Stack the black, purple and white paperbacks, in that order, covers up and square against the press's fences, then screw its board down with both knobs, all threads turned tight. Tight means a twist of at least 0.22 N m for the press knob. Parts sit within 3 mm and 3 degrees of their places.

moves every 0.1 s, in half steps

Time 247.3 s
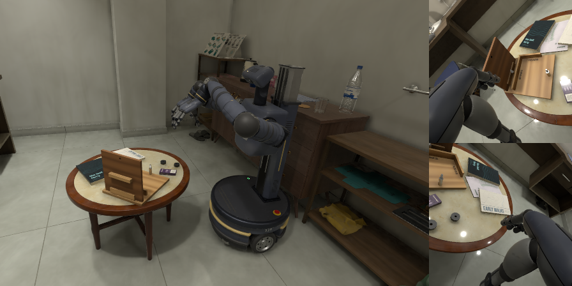C523 R457613608500600500405500468096t515488623i521606624m504606625r487607622l472604602e490604686 L472592517500600500595500532096t515512623i521394624m504394625r487393622l472396602e533565456

hold
Rt500499499i500502499
Rt500492497i500509496m500505498r500503499
Rt499485492i500515491m500514492r500509495l499505497
Rt501480487i500522485m500516489r500515490l499511492
Rt501483487m500515488r500517488l498518484
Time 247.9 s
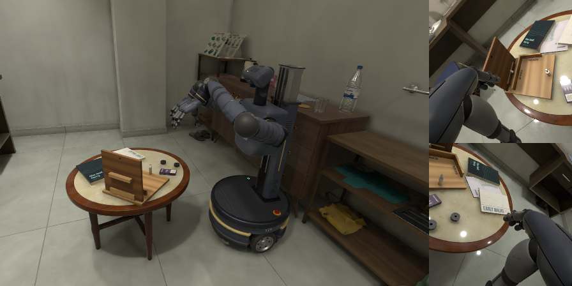C523 R457613608500600500405500468096t515474616i521619617m504618619r487615617l471609599e490604686 L472592517500600500595500532096t515512623i521394624m504394625r487393622l472396602e533565456

Rt499491491i500509491r500511491l499513487
Rt499495495i500504495m500508493r500508494
Rt500498497m500505496r500506495l499504495
Ri500502499l499503496
R492510487500508500500t500499499
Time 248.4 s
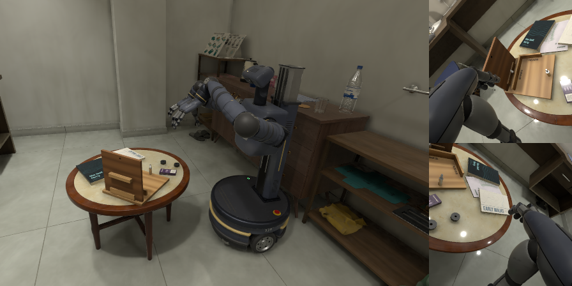C523 R457613608500600500405500468096t515464606i521629607m504630608r487630605l470622587e490604686 L472592517500600500595500532096t515512623i521394624m504394625r487393622l472396602e533565456

R479526464500522498500l499503496
R469538450500532498500e444510439
R467540446500536498500e448492442
R469538448500536500500e452488442
R469540448500534500500e456486437
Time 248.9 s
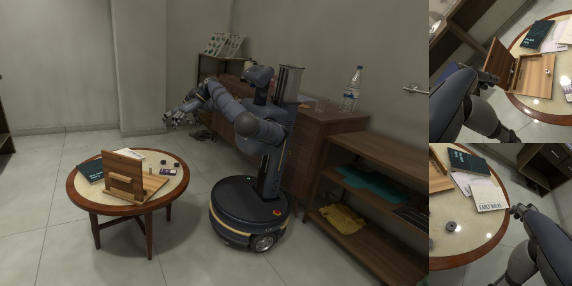C523 R449623596501600499400501495096t515464606i521630607m504630608r487631605l470623586e477605672 L472592517500600500595500532096t515512623i521394624m504394625r487393622l472396602e533565456

R467542446502534498500e458486437
R467540446500534498500e461482434
R469540446500534500500e465480432
R469540448500536500500e467478432
R469540448500536498500e471476431
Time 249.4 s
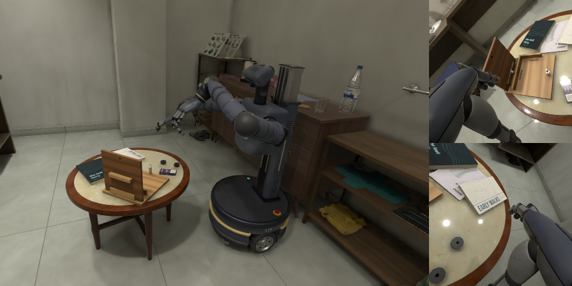C523 R440634581503600499404503528096t515464606i521630607m504630608r487631605l470623586e467600654 L472592517500600500595500532096t515512623i521394624m504394625r487393622l472396602e533565456

R467538448500534498500e475474431
R467536446500534500500e478472426
R469540448500534500500e482482422
R469540448500534498500e487480419 Le500496498
R469542448500534498500e491480416 Le500500500
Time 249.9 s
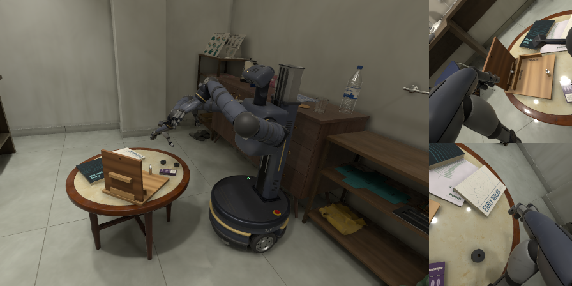C523 R431645567505600498418505558096t515464606i521630607m504630608r487631605l470623586e461594633 L472592517500600500595500532096t515512623i521394624m504394625r487393622l472396602e533565456

R469540446500534500500e497484412
R469538446500534500500e503490411
R469540448500534498500e507510410
R469538450500534498500e511526412
R477528465500524500500
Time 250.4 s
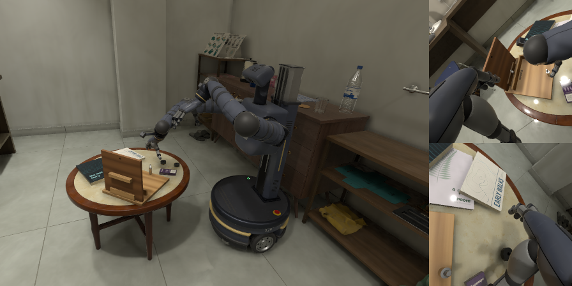C523 R423656552506600497442506581096t515464606i521630607m504630608r487631605l470623586e462594608 L472592517500600500595500532096t515512623i521394624m504394625r487393622l472396602e533564456

R490512485500510502500
R498500498498502502500
hold
hold
B500500498
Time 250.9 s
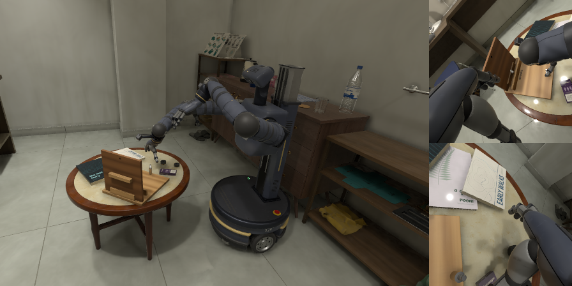C523 R421658550505600496445506583096t515464606i521630607m504630608r487631605l470623586e463596604 L472592517500600500595500532096t515512623i521394624m504394625r487393622l472396602e533565456

B500500492
B500500484
B500500476
B500500468
R500500502 L500500502 B500500461
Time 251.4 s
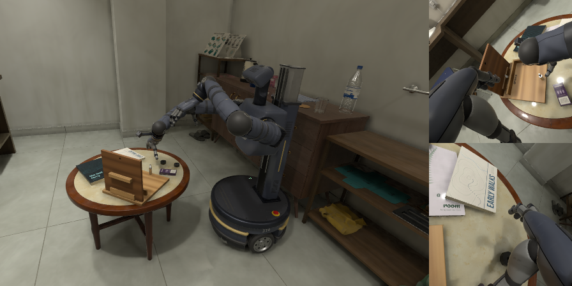C523 R420658561504600496451505587096t515464606i521630607m504630608r487631605l470623586e465596612 L468592524500600500597500526096t515512623i521394624m504394625r487393622l472396602e525565459

B500500455
B500500448
B500500442
R500500502 L500498502 B500500437
B500500432
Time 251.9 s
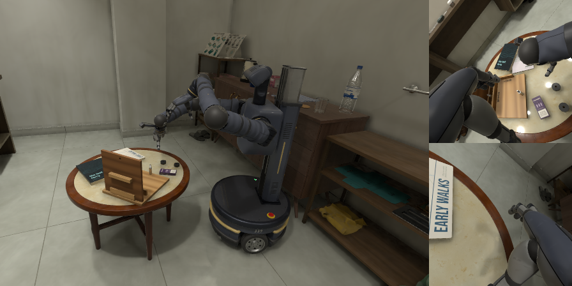C523 R420658594503600495470506595096t515464606i521630607m504630608r487631605l470623586e475596635 L460592548500600500600500506096t515512623i521394624m504394625r487393622l472396602e502565473

R500498502 L500500502 B500500428
B500500424
R500498500500502500500 B500500421
R500500500 B500500419
B500500418
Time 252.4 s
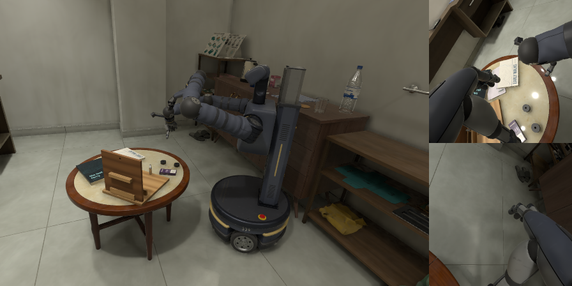C523 R432657639502600494499506600096t515464606i521630607m504630608r487631605l470623586e496596662 L457592584500600500597500477096t515512623i521394624m504394625r487393622l472396602e476565499

L500498500 B500500417
B500500417
B500500418
B500500419
B500500422
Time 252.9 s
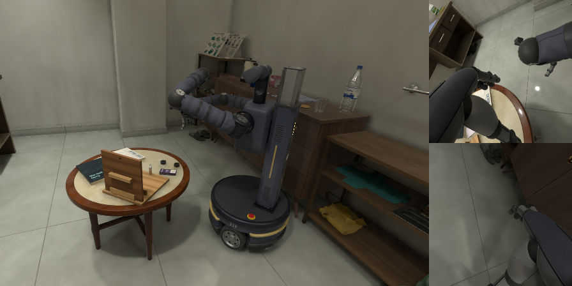C523 R458658681500600494530506595096t515464606i521630607m504630608r487631605l470623586e527596683 L465592621500600500585500448096t515512623i521394624m504394625r487393622l472396602e457565535

B500500425
B500500429
B500500433
B500500438
B500500444
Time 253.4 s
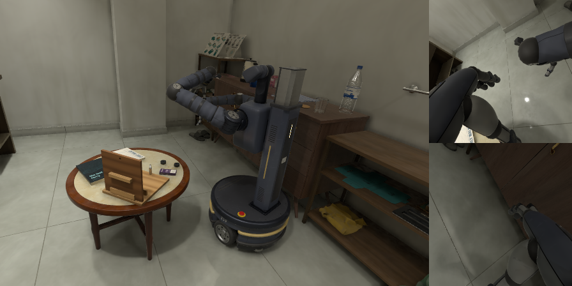C523 R490658708498600494554506584096t515464606i521630607m504630608r487631605l470623586e557596693 L481592649500600500569500427096t515512623i521394624m504394625r487393622l472396602e451565568

L500500498 B500500451
B500500457
B500500464
R498500498 B500500471
B500500479
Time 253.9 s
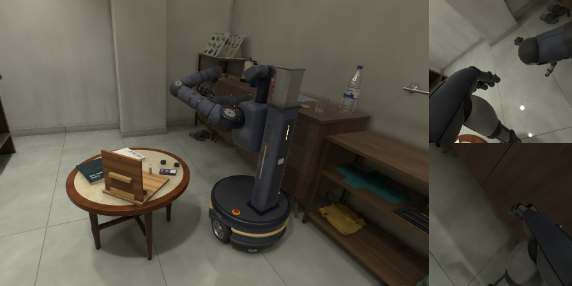C523 R512658720497600495566506575096t515464606i521630607m504630608r487631605l470623586e575596694 L493592663500600500557500418096t515512623i521394624m504394625r487393622l472396602e451565588

R498500498500498500500 L498500498 B500500487
B500500494
B504500500
B511500504
B520500508
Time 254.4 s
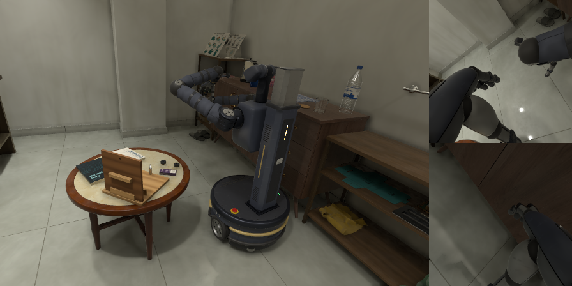C523 R513657723497600495567506574096t515464606i521630607m504630608r487631605l470623586e576596696 L494592666500600500555500416096t515512623i521394624m504394625r487393622l472396602e450565592

B528500511
B536500513
B543501516
B550501519
B555501519
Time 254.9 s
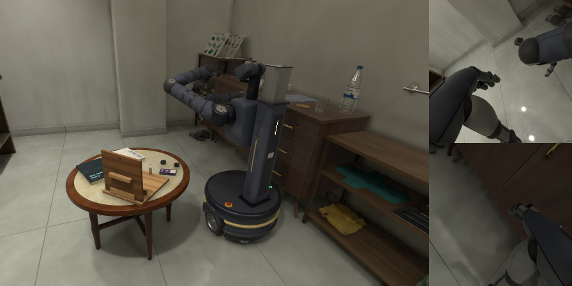C523 R494657737498600495563506577096t515464606i521630607m504630608r487631605l470623586e558596713 L477592678500600500559500420096t515512623i521394624m504394625r487393622l472396602e437565602

B560501520
R498500498 L500500500 B565501522
R498500498 B568501523
B569502525
B570502526
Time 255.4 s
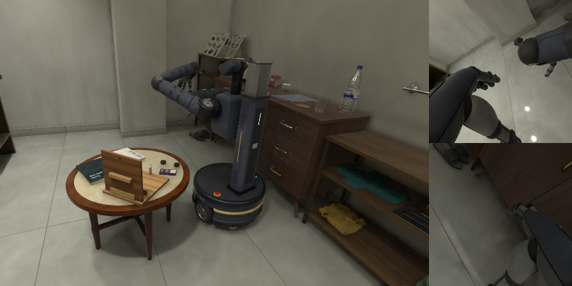C523 R460658758498600494556506582096t515464606i521630607m504630608r487631605l470623586e526596740 L448592698500600500566500425096t515512623i521394624m504394625r487393622l472396602e415565619

B570502523
B568501522
B566501522
B562501522
B558501521
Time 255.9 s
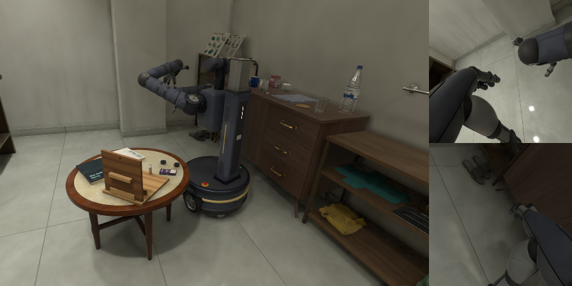C523 R423658776499600494549506587096t515464606i521630607m504630608r487631605l470623586e490596764 L417592716500600500572500431096t515512623i521394624m504394625r487393622l472396602e391565634

B553501519
B547501516
B539501513
R502498500 B532501511
B524501508
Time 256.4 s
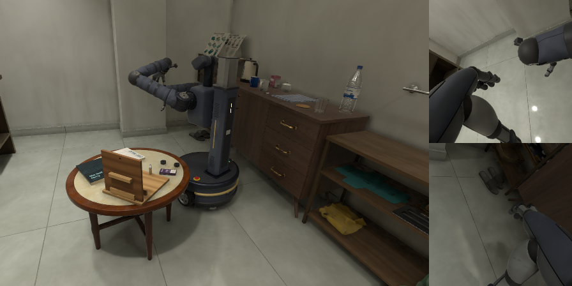C523 R397658786499600494543506590096t515464606i521630607m504630608r487631605l470623586e465596778 L395592726500600500576500435096t515512623i521394624m504394625r487393622l472396602e374565642

B516500504
hold
hold
hold
hold
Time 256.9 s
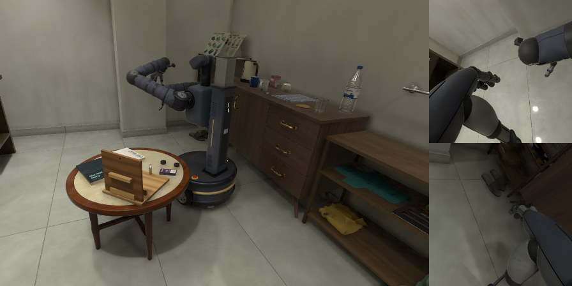C523 R394657788499600494543506590096t515464606i521630607m504630608r487631605l470623586e462596781 L392592728500600500577500436096t515512623i521394624m504394625r487393622l472396602e371565644

hold
hold
hold
B502500501
B506500505
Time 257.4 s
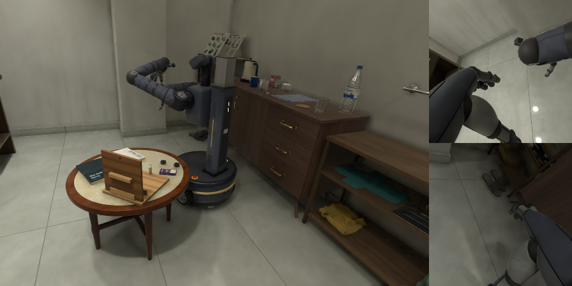C523 R393657788499600494543506590096t515464606i521630607m504630608r487631605l470623586e461596781 L391592728500600500577500436096t515512623i521394624m504394625r487393622l472396602e371565644

B512500510
B517500514
B522500518
B527501523
R498500498 B532501527
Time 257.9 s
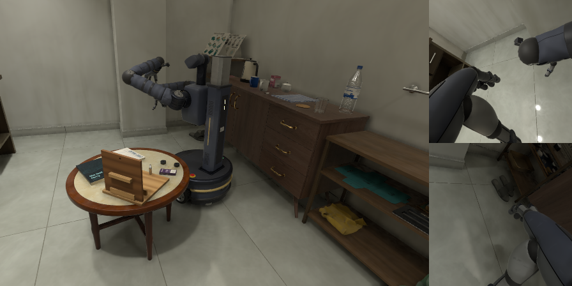C523 R376657788499600494536506593096t515464606i521630607m504630608r487631605l470623586e447596785 L378592728500600500581500442096t515512623i521394624m504394625r487393622l472396602e365565643

B537501529
B542501532
B546501537
L498500498 B550502541
B554502545
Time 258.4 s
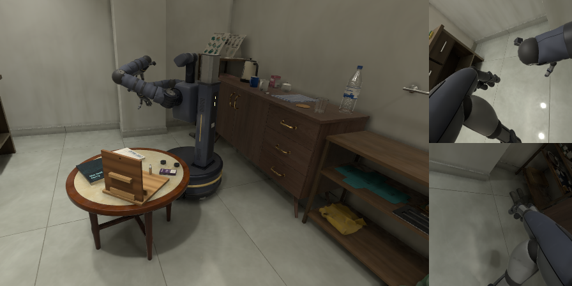C523 R340657784500600494523506597096t515464606i521630607m504630608r487631605l470623586e413596791 L351592725500600500589500454096t515512623i521394624m504394625r487393622l472396602e350565639

B557503547
B560503550
R500500498 L500500498 B563503551
B566503553
B569504556
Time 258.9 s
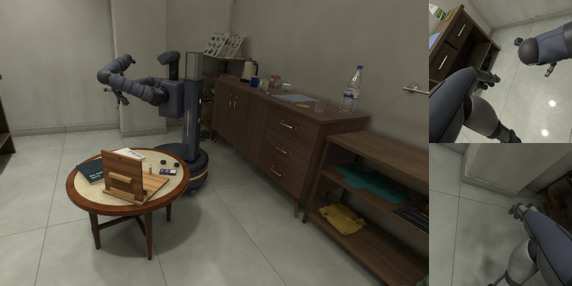C523 R292658770501600494503506600096t515464606i521630607m504630608r487631605l470623586e363596791 L314592714500600500596500472096t515512623i521394624m504394625r487393622l472396602e331565631

B571504557
B572504557
B572504559
B573504560
B574504560
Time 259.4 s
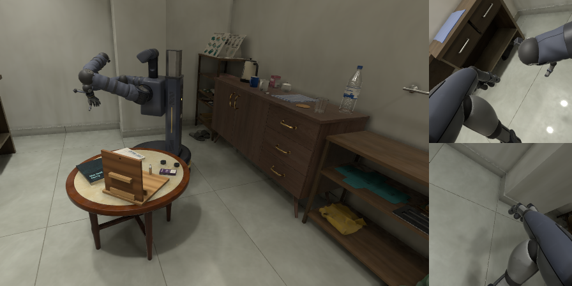C523 R241658743503600495481506598096t515464606i521630607m504630608r487631605l470623586e306596780 L275592694500600500600500494096t515512623i521394624m504394625r487393622l472396602e310565616

B574504560
B574505560
B573505560
B572504557
B570504555
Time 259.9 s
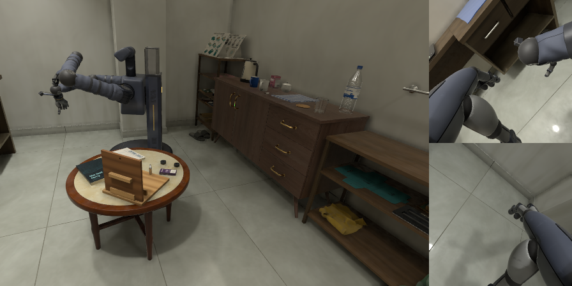C523 R197658705504600496459506591096t515464606i521630607m504630608r487631605l470623586e251596755 L241592665500600500599500517096t515512623i521394624m504394625r487393622l472396602e294565597

B568504555
B566504554
B564504551
B561503548
B557503545
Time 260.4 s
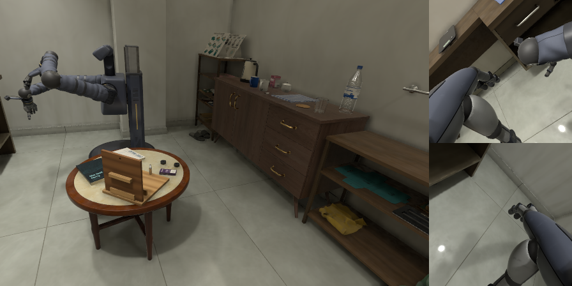C523 R166658664505600496442506581096t515464606i521630607m504630608r487631605l470623586e209596723 L218592633500600500593500536096t515512623i521394624m504394625r487393622l472396602e283565577

B553503543
B550503540
B546502535
L500500502 B542502531
R500498502 B537502528
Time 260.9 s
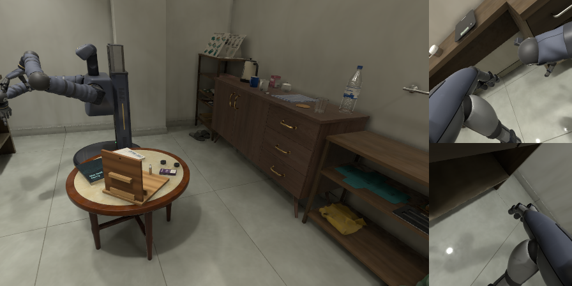C523 R150658629505600497430506571096t515464606i521630607m504630608r487631605l470623586e182596693 L206592607500600500586500550096t515512623i521394624m504394625r487393622l472396602e278565560

B532501524
B527501518
B523501515
R500500502 L500498502 B517501511
B512501507
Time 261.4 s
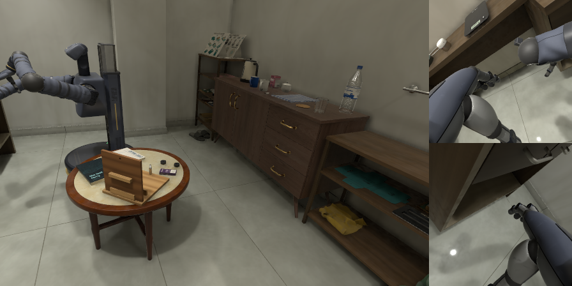C523 R143658613506600498425506566096t515464606i521630607m504630608r487631605l470623586e170596677 L200592594500600500583500556096t515512623i521394624m504394625r487393622l472396602e276565552

B507501504
B502501503
L500500500 B500501506
B500501514
B500501522
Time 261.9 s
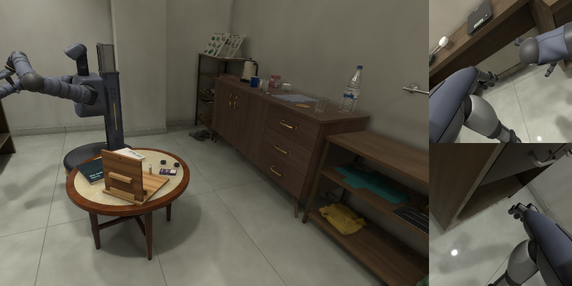C523 R144658609506600498424506564096t515464606i521630607m504630608r487631605l470623586e168596673 L201592591500600500581500558096t515512623i521394624m504394625r487393622l472396602e276565550

B499501528
L502500500 B499501534
B500501540
R502500498 L502500498 B500501546
B500501550
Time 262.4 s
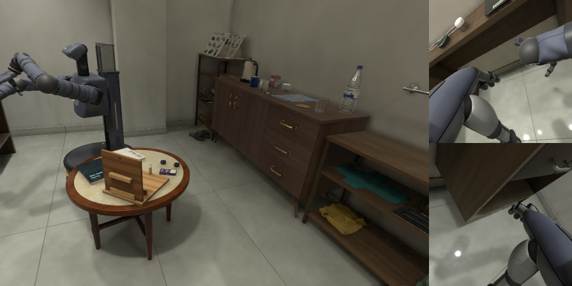C523 R156658588506600498415506552096t515464606i521630607m504630608r487631605l470623586e170596657 L215592580500600500572500569096t515512623i521394624m504394625r487393622l472396602e294565550

B500501556
R500498500 B499501561
B499501565
R502498500 B499501570
L502500500 B500501573
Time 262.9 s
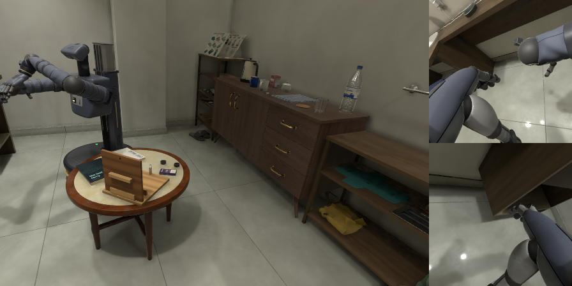C523 R182658559506600500405506530096t515464606i521630607m504630608r487631605l470623586e178596630 L241592565500600500553500585096t515512623i521394624m504394625r487393622l472396602e324565555

B499501576
B499501579
R500500500 B499501582
B499501583
B499501583
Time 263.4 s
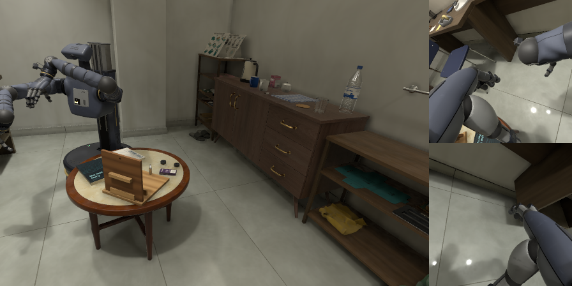C523 R223658532506600502400506500096t515464606i521630607m504630608r487631605l470623586e198596600 L278592557500600500525500597096t515512623i521394624m504394625r487393622l472396602e359565572

B499501584
B499501584
B498501584
B498501582
B499501581
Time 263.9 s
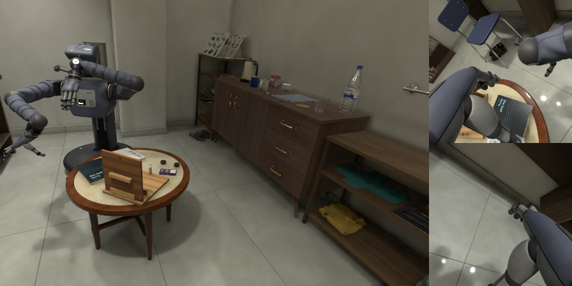C523 R271658520505600503405506469096t515464606i521630607m504630608r487631605l470623586e227596576 L316592560500600500493500600096t515512623i521394624m504394625r487393622l472396602e388565600

B499502578
B498502574
R498498500 B498502571
B498502568
B499502563
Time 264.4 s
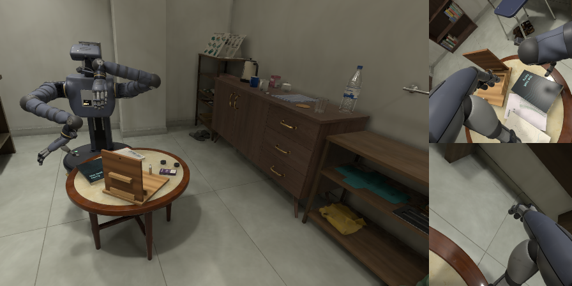C523 R315658521504600505417506444096t515464606i521630607m504630608r487631605l470623586e257596563 L347592572500600500467500594096t515512623i521394624m504394625r487393622l472396602e406565631

B499502558
B498502552
R498500500 L498498500 B498502546
B499502542
B499502535
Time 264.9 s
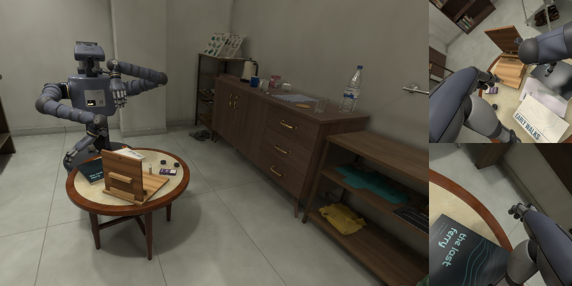C523 R343658529503600505429506430096t515464606i521630607m504630608r487631605l470623586e280596559 L365592585500600500450500587096t515512623i521394624m504394625r487393622l472396602e413565655

B499502528
L498500498 B499502521
R498500498 B499502515
R496500499 L498500498 B500502508
hold
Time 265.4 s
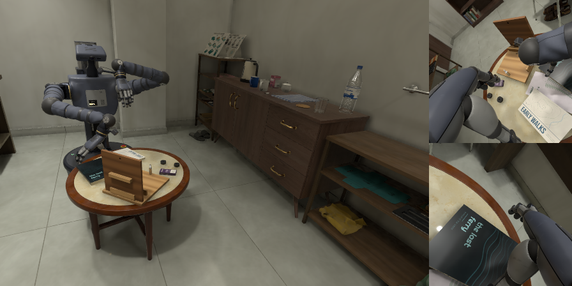C523 R351658533503600505433506426096t515464606i521630607m504630608r487631605l470623586e288596559 L370592590500600500445500583096t515512623i521394624m504394625r487393622l472396602e414565664

hold
hold
hold
hold
B500500500
L498502502502502500500
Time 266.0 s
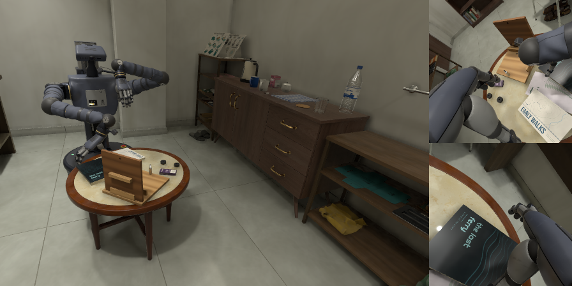C523 R351658532503600505433506426096t515464606i521630607m504630608r487631605l470623586e287596559 L370592590500600500445500584096t515512623i521394624m504394625r487393622l472396602e414565664

L497504506506508497500
L496508513513518494500e499492504
L492512519521526491500e497486506
L489514526525534491500e495484507
L488518530529544490500e495482509
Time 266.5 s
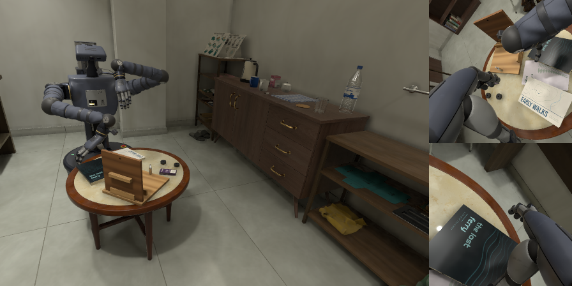C523 R351658532503600505433506426096t515464606i521630607m504630608r487631605l470623586e288596559 L368595595509598516466488593096t515512623i521394624m504394625r487393622l472396602e413562665

L489518536533550492500e495480511
L489516538533554494500e493478511
L489512540534558496500e494478513
L489510540532560498500e492478513
L489506538530562500500e492478513
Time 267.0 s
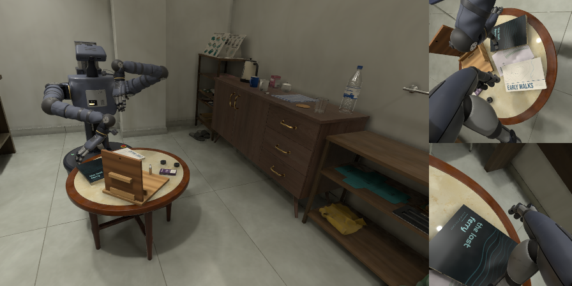C523 R351658532503600505433506426096t515464606i521630607m504630608r487631605l470623586e288596559 L366599606529589536515459590096t515512623i521394624m504394625r487393622l472396602e411557668

L490504536527560505500e492478513
L490502532523556507500e494478515
L491500527519550508500e494482513
L493500521515544508500e493484511
L494498517511538509500e493486511
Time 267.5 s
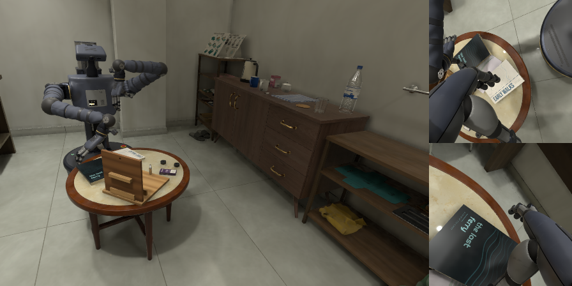C523 R351658532503600505433506426096t515464606i521630607m504630608r487631605l470623586e288596559 L364599614541584535556447563096t515512623i521394624m504394625r487393622l472396602e409551671

L494498513509530509500e495490509
L495498509505520507500e497494506
L499500504502512504500e501496504
hold
hold
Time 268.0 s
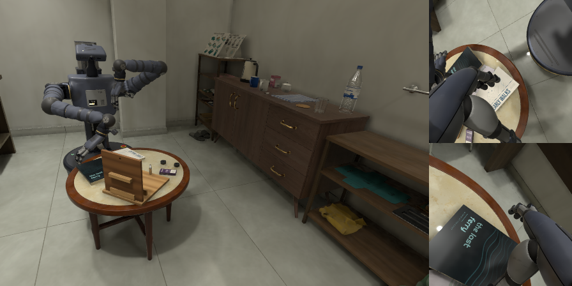C523 R351658532503600505433506426096t515464606i521630607m504630608r487631605l470623586e288596559 L363599615542585532567447553096t515512623i521394624m504394625r487393622l472396602e409549673

hold
hold
R496534502500502500500
R493566505500504500500
R493572505500504500500 L500500500
R496558502
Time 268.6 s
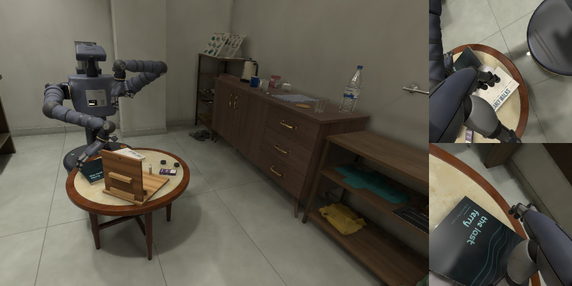C523 R350669533503600505431506427096t515464606i521630607m504630608r487631605l470623586e288603559 L364599615542585532567447553096t515512623i521394624m504394625r487393622l472396602e409549673

R498548502
R498540500
R498522498
R500508500
hold
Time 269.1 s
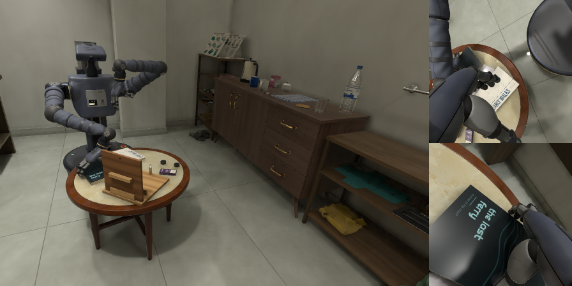C523 R349677533503600505431506428096t515463606i521630607m504630608r487631605l470623586e288607560 L363598615542585532566447553096t515512623i521394624m504394625r487393622l472396602e409549673

Ri500495504m500496504r500495504l502495505
Ri500494505m500495505r500494505
hold
Ri500495504m500495504r500495504l500501499
Rt500503502i500499501m500499500r500495504l499502499
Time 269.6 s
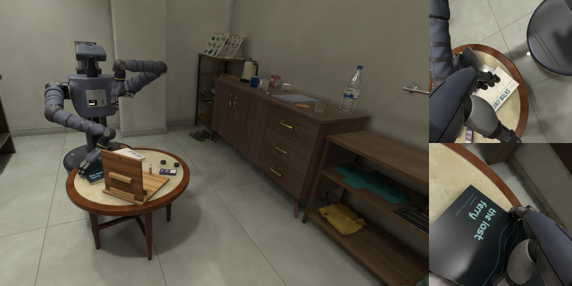C523 R349677533503600505431506428096t515463606i521625612m504625613r487625610l472615594e288607560 L363599615542585532566447553096t515512623i521394624m504394625r487393622l472396602e409549673

Rt500505504i500498501
Rr500499500
Rt500506504i500497501m500499500r500499501l500499501
hold
Rr500499501
Rr500497501
R498502500t500504503
